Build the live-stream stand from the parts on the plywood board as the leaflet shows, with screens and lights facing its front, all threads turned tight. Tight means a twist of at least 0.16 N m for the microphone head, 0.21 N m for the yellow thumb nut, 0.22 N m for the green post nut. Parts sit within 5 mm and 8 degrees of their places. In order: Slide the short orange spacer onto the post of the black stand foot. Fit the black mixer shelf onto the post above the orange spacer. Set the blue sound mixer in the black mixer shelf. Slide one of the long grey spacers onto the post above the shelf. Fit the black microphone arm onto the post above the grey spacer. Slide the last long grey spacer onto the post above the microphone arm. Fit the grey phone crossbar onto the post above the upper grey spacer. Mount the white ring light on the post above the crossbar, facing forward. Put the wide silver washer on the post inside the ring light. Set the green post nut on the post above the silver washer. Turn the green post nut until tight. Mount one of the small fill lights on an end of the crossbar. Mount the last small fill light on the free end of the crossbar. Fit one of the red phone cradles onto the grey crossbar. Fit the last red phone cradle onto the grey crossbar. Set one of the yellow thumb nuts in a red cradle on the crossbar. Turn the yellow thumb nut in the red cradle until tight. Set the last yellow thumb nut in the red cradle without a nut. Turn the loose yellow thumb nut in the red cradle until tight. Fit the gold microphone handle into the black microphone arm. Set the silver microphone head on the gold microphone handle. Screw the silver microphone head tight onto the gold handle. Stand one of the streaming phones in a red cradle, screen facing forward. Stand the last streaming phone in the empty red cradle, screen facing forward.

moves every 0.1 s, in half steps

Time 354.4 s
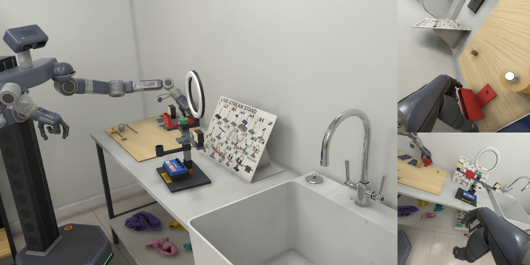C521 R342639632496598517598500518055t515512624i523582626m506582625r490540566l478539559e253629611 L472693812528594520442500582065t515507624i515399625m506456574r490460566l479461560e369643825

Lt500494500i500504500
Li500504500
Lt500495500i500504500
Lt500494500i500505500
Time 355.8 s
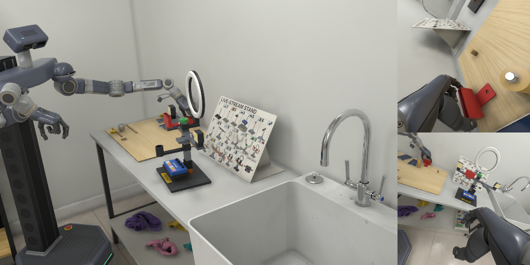C521 R342639632496598517598500518055t515512624i523582626m506582625r490540566l478539559e253629611 L472693812528594520442500582050t515497625i515407626m506456568r490460560l479460555e369643825

L498496501
L498486501t500485500m500500497r500499497l500499498
L498472501
L498456501500496500500m500500497r500499498l500499498
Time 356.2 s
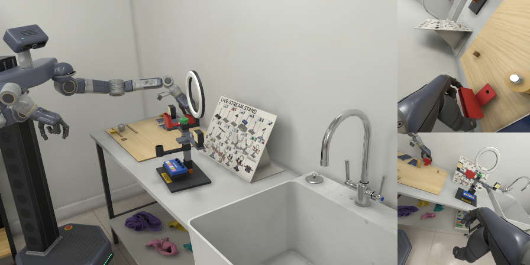C521 R343639632496598517598500518055t515512624i523582626m506582625r490540566l478539559e253629611 L472689812528594520442500582050t515497625i515407626m506456565r490459557l479460552e369642825

L498446499500488500500
L496436499500482500500e493468519
L493434498500480500500m500499499r499498499l500499499e493466519
L489440499500480500500e489466520
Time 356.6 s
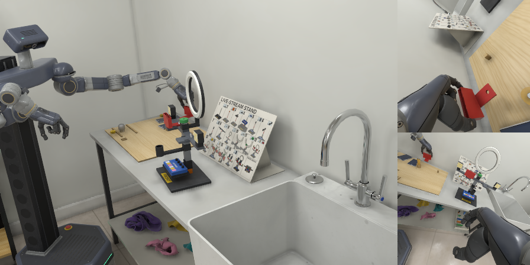C521 R342639632496598517598500518055t515512624i523582626m506582625r490540566l478539559e253629611 L471675812525594523432500573051t515497625i515407626m506456563r490458556l478459551e367636829

L485448500500480500500e490472517
L482454501500480500500e488474518
L479460500500482500500
L473466501500482500500
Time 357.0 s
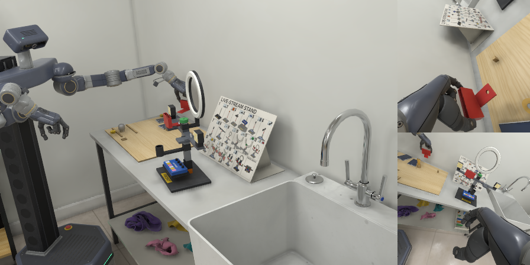C521 R342639632496598517598500518055t515512624i523582626m506582625r490540566l478539559e253629611 L467666812521594527422500562051t515497625i515407626m506455562r490457556l478458551e364630834

L469470500500480500500
L463474500500478500500
L456476500498478501500
L454482500498476501500
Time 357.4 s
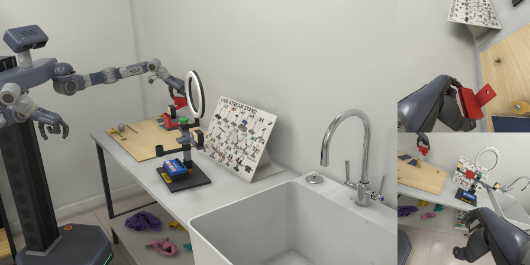C521 R342639632496598517598500518055t515512624i523582626m506582625r490540566l478539559e253629611 L459661812517594530412500548051t515497625i515407626m506455562r490457556l478458551e358627839

L451486501500474500500
L446490500500472500500e472482520
L440496500501470502500e471478523
L434498502501468502500
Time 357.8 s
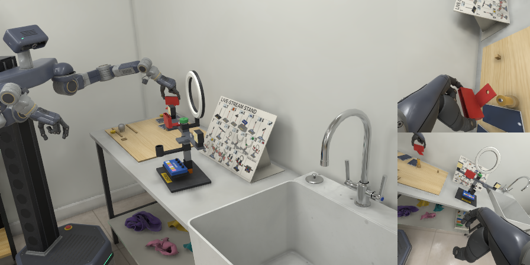C521 R342639632496598517598500518055t515512624i523582626m506582625r490540566l478539559e253629611 L446659812510594533404500528051t515497625i515407626m506455562r490457556l478458551e352623844

L428498501498466501500
L430498501498466501500
L432502502501468502500
L436506501501470502500e482488509
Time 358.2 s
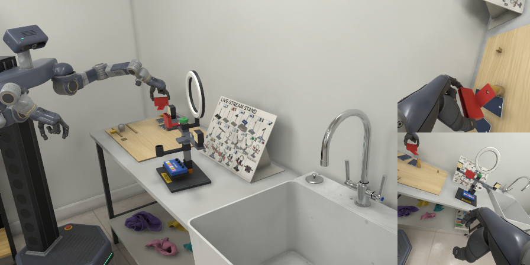C521 R342639632496598517598500518055t515512624i523582626m506582625r490540566l478539559e253629611 L431660812502594534400501503051t515497625i515407626m506455562r490457556l478458551e345621847

L440512500500474500500
L444518501500478500500
L451524501499480502500
L461530502499482502500
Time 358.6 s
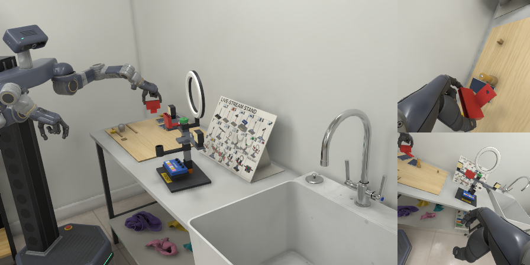C521 R342639632496598517598500518055t515512624i523582626m506582625r490540566l478539559e253629611 L419664813496594533401501486051t515497625i515407626m506455562r490457556l478458551e341622849

L471534502501486502500
L482534501500490500500e501510498
L490530501500492500500
L496518499
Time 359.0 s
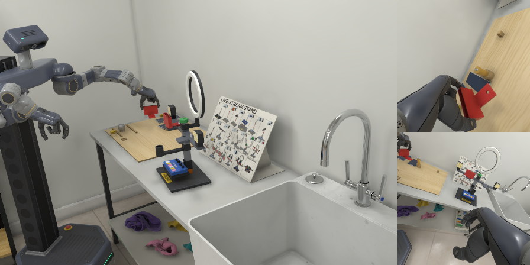C521 R342639632496598517598500518055t515512624i523582626m506582625r490540566l478539559e254629611 L416671813493594533402500479051t515497625i515407626m506455562r490457556l478458551e341625849

hold
hold
hold
R498498501 L498496501
R498490501e502490499 L499488502e502490499
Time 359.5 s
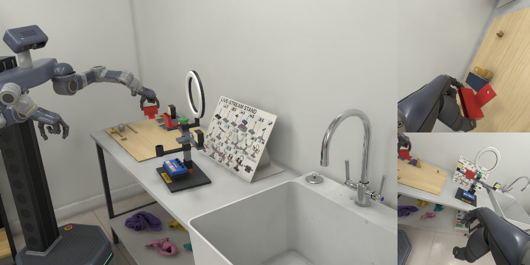C521 R342639632496598517598500518055t515512624i523582626m506582625r490540566l478539559e254629611 L416671813493594533402500479051t515497625i515407626m506455562r490457556l478458551e341625849

R498478501e500480500 L498478501e502478499
R498470501e500470500 L498470501e502468499
R498462501e502464499 L498462501e502466499
R498454501e504458499 L498452501e502460499
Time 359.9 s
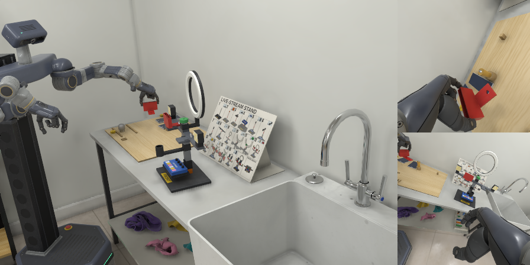C521 R343631632496598517598500518055t515512624i523582626m506582625r490540566l478539559e254623610 L416664813493594533402500479051t515497625i515407626m506455562r490457556l478458551e341619849

R498448501e504452499 L498448501e502454499
R498450501e502452499 L498452501e502454499
R496454501e502454499 L498454501e502454499
R496464501e500462500 L498462501e501462498
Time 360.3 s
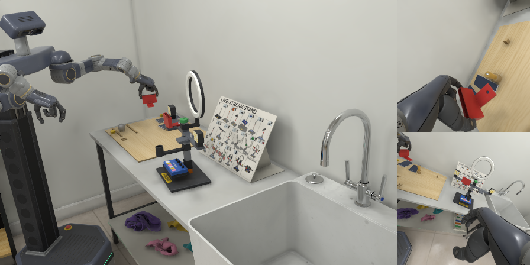C521 R342621632496598517598500518055t515512624i523582626m506582625r490540566l478539559e254612610 L416653813493594533402500479051t515497625i515407626m506455562r490457556l478458551e341609849

R498464501e502464499 L498462501e502464499
R498466501e502466499 L498464501e502466499
R498468501e502470499 L498468501e502470499
R498468501e500468500 L496468501e502468499
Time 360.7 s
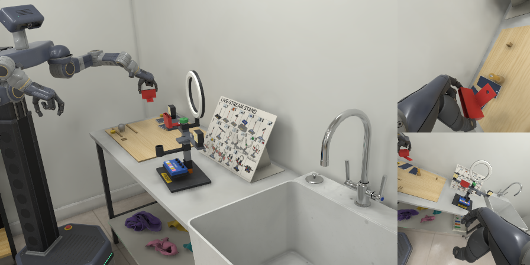C521 R343613632496598517598500518055t515512624i523582626m506582625r490540566l478539559e254605610 L416646813493594533402500479051t515497625i515407626m506455562r490457556l478458551e341601849

R498468501e502468499 L496468501e502468499
R496468501e502470499 L498468501e502470499
R496470501e500472500 L498468501e501472498
R498468501e500466500 L498466501e501468498
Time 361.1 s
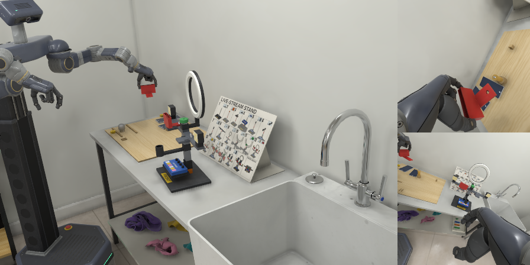C521 R342606632496598517598500518055t515512624i523582626m506582625r490540566l478539559e254598610 L416639813493594533402500479051t515497625i515407626m506455562r490457556l478458551e341595849

R498462501e502462499 L498462501e502462499
R498462501e502462499 L498462501e502462499
R498462501e502462499 L498462501e502462499
R498462501e502462499 L498462501e502462499
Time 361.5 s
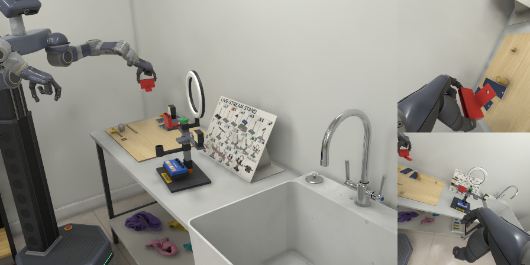C521 R343598632496598517598500518055t515512624i523582626m506582625r490540566l478539559e254590610 L416631813493594533402500479051t515497625i515407626m506455562r490457556l478458551e341586849

R498462501e500462500 L498462501e502462499
R496458501e500460500 L498458501e502460499
R496460501e500460500 L496460501e502462499
R498466501e502466499 L496464501e502466499
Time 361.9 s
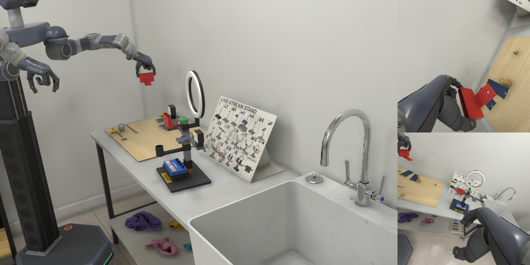C521 R342590632496598517598500518055t515512624i523582626m506582625r490540566l478539559e254581610 L416622813493594533402500479051t515497625i515407626m506455562r490457556l478458551e341578849

R498466501e502466499 L498466501e502466499
R498468501e500466500 L498468501e501466498
R498476501e497472503 L498476501e502468499
R496486501 L498486501
